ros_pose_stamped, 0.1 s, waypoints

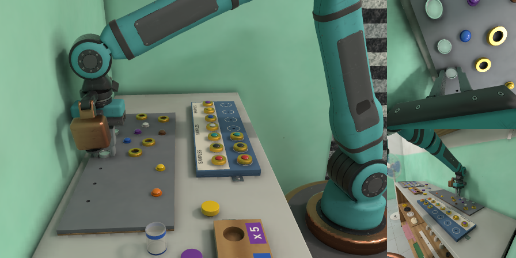R 726 259 25, 0 0 -100, -98 -19 0, 26. Camera 401 948 414, 14 -90 -42, -99 -15 -2
pose: {position: {x: 0.7258, y: 0.2594, z: 0.0254}, orientation: {x: 0.770, y: -0.638, z: 0.000, w: 0.002}}
gripper: {position: 0.0265}

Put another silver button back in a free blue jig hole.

pose: {position: {x: 0.7251, y: 0.2591, z: 0.0427}, orientation: {x: 0.771, y: -0.637, z: -0.001, w: 0.002}}
gripper: {position: 0.0011}
